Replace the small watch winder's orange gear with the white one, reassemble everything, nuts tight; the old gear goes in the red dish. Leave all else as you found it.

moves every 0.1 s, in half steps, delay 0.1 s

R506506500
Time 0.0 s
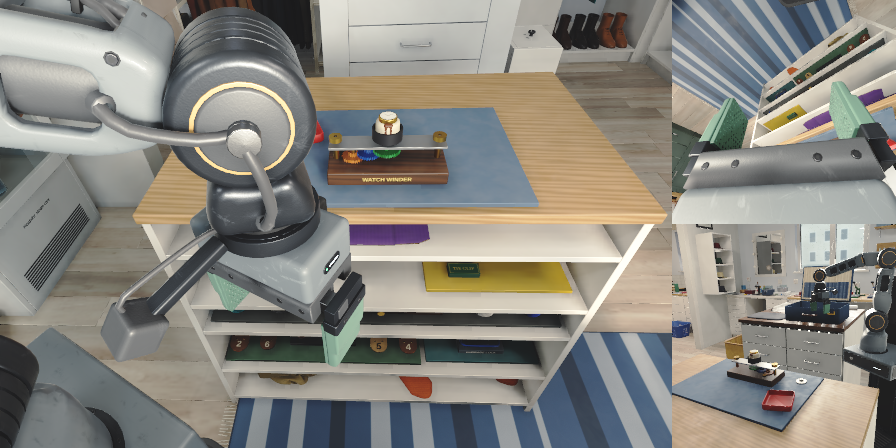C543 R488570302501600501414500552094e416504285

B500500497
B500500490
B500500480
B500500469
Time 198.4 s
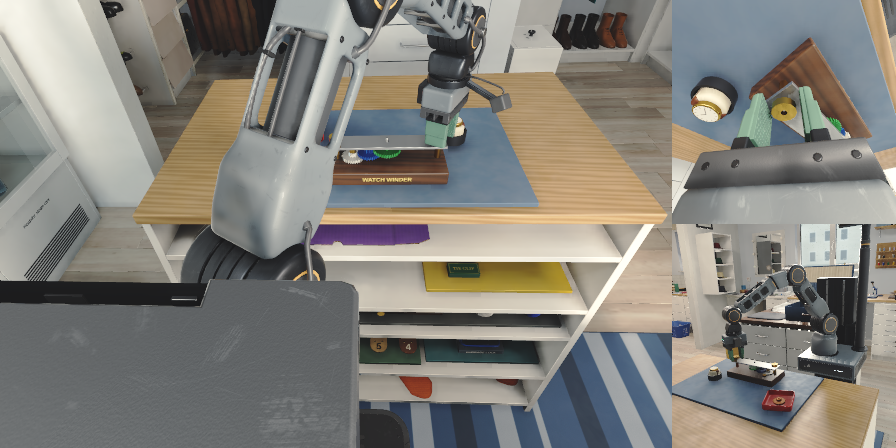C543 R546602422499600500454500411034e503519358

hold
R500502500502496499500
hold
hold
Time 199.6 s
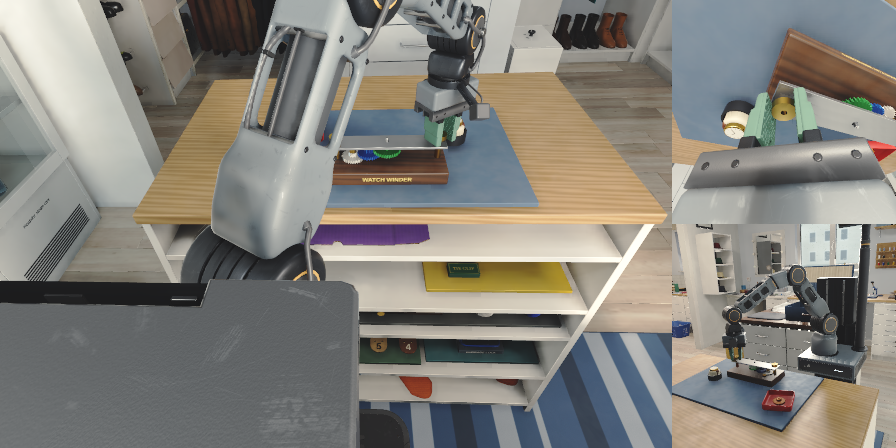C543 R546602422500600501408500462024e503519358

R500502500500622500500
R500502500500622500500
R500502500500622500500
R500502500500622500500
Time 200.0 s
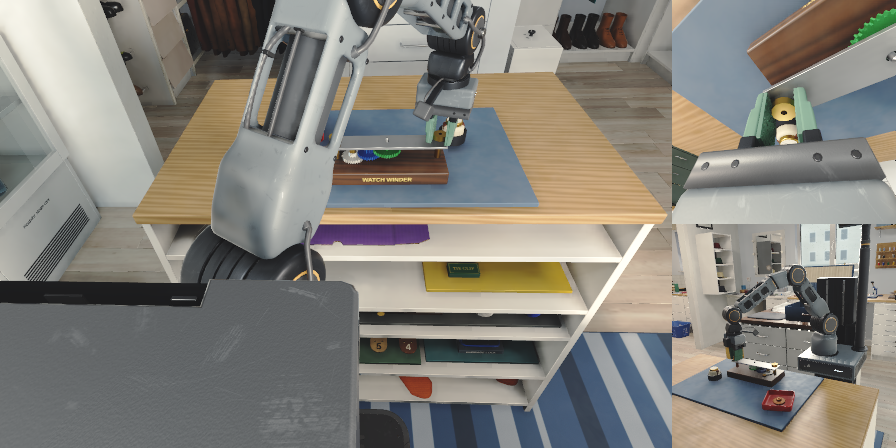C543 R546603422500600501413499549024e503519358

R500502500500622500500
R500502500500622500500
R500502500500622500500
R500502500500622500500
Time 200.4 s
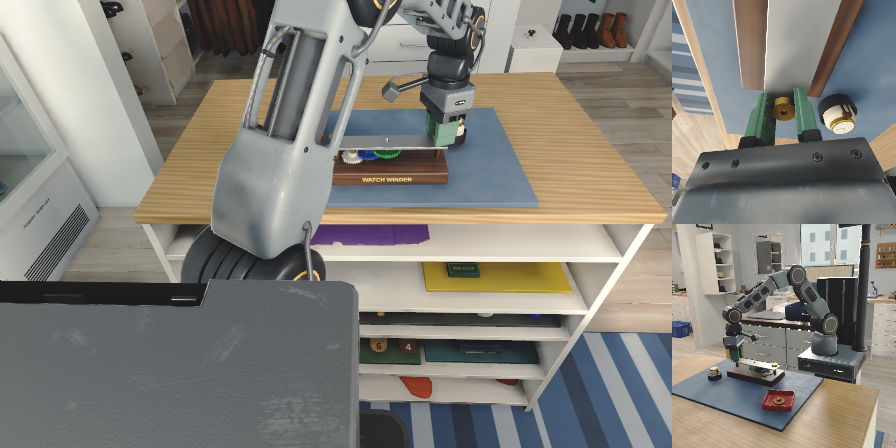C543 R546603422500600501483499599024e503519358

R500502500500622500500
R500502500500622500500
R499502498500622500500
R499502498500622500500
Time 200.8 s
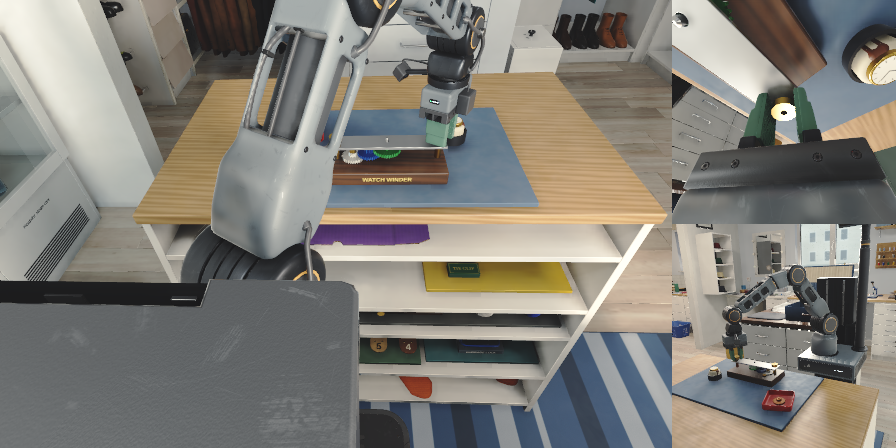C543 R546603422500600501567499575024e503519358

R499502498500622500500
R499502498500622500500
R499502498500614500510
R500502500500572500500
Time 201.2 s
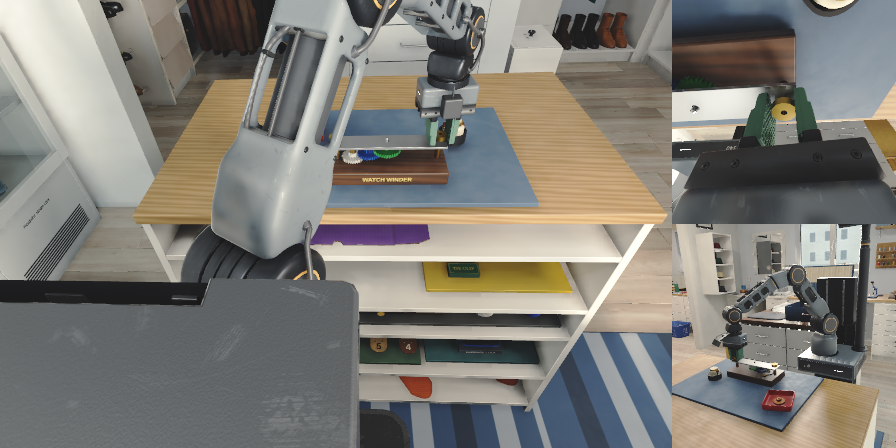C543 R546603422500600501600500495024e503519358

R500502500500526500500
R500502500500504500500
hold
hold
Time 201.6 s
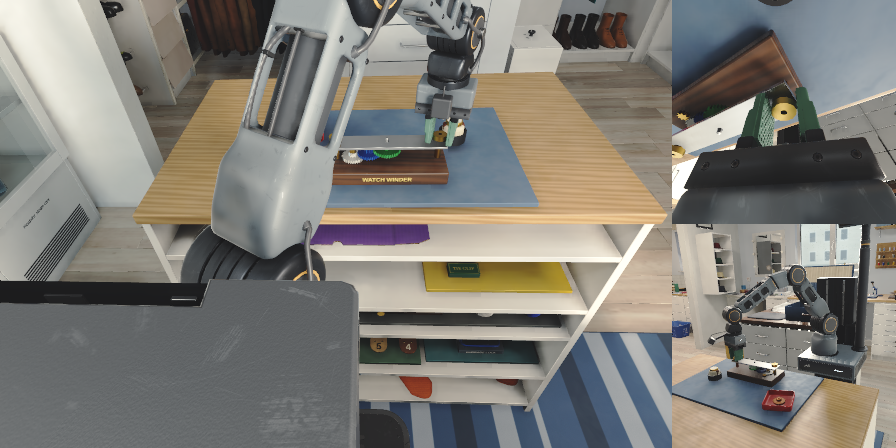C543 R546603422500600501593500463032e503519358

hold
hold
R500502500500450500500
R500502500500400500500
R500502500500380500500
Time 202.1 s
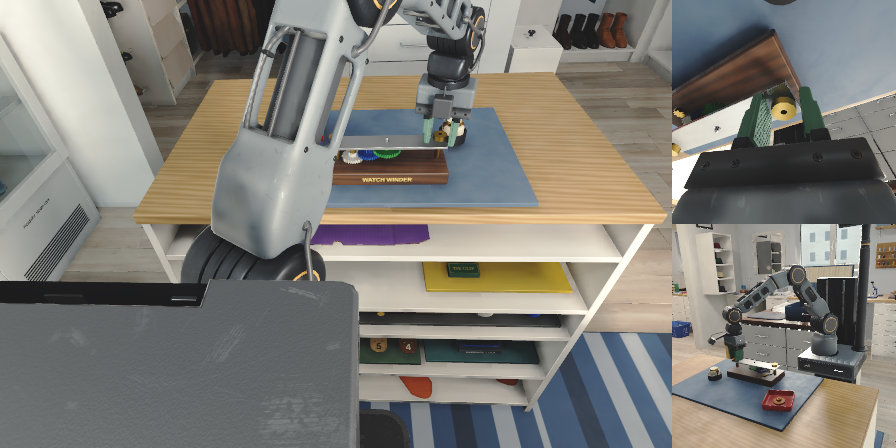C543 R546603421500600501597500476034e503519358

R500502500500380500500
R500502500500378500500
R500502500500378500500
R500502500500378500500
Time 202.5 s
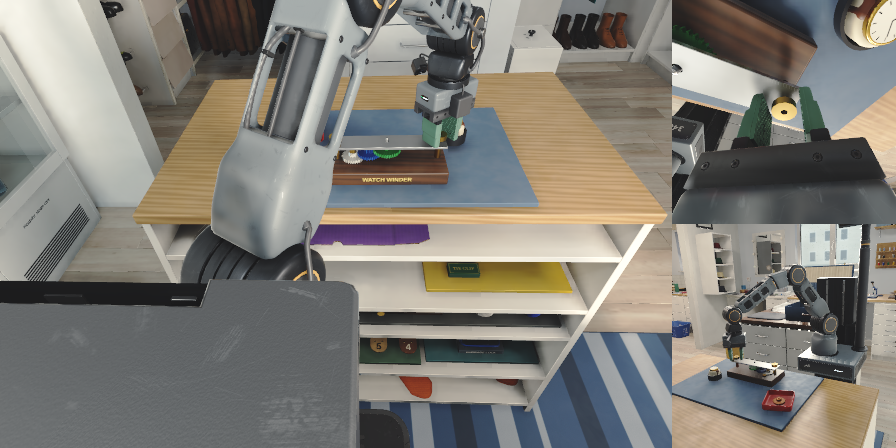C543 R546603421500600501580499560034e503519358

R500502500500378500500
R500502500500378500500
R500502500500378500500
R500502500500378500500
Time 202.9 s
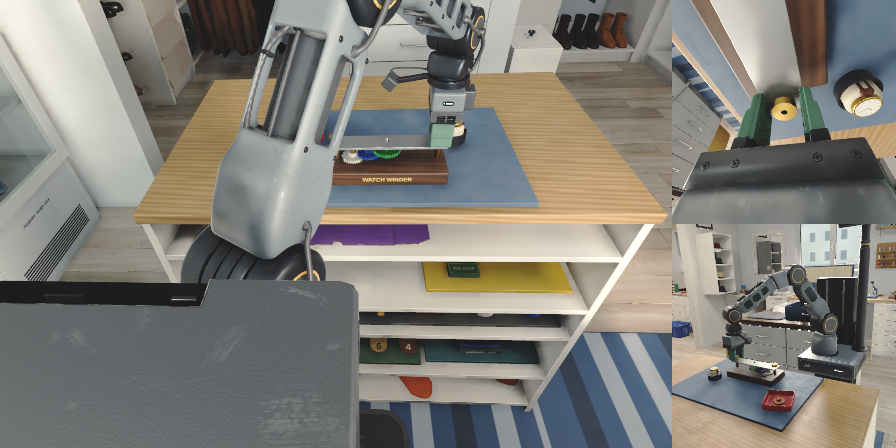C543 R546603421500600501503499600034e503519358

R500502500500378500500
R500502500500378500500
R500502500500378500500
R500502500500378500500
